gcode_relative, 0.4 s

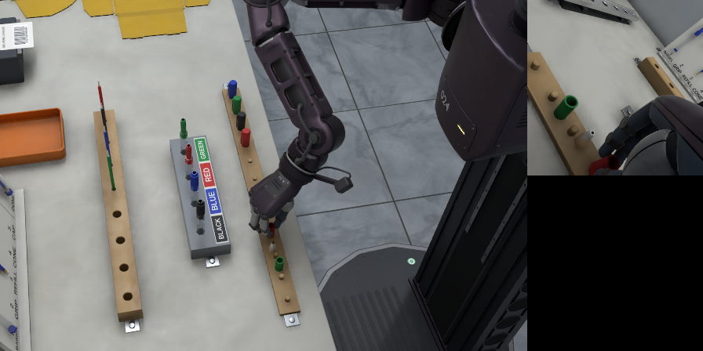R 399 -15 38, 0 0 -100, 94 34 0, 8, tips 13 28 104, 20 48 105, 5 48 106, -8 34 52, -18 33 47. Base. Camera 670 664 1146, -21 -57 -80, -96 27 6

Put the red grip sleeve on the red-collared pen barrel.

G91 G1 X17.9 Y-22.0 Z54.4 A0.1 B0.0 C-3.7 S0.0
M100 (ring) 0.1 0.9 -0.8
M100 (little) -0.1 1.0 -0.7
